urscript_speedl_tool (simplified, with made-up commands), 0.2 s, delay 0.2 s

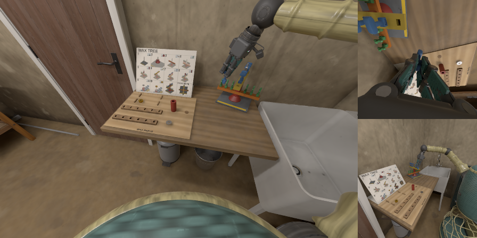R 231 232 581, -24 94 25, -73 0 -68, 9. Base. Camera 478, 0 69 72, 100 0 0

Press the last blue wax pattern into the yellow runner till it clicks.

speedl(in_tool([0.096, -0.103, -0.008, -0.14, -0.01, -0.35]), a=5)
rq_move(255)
set_base([0.000, 0.000, 0.00])
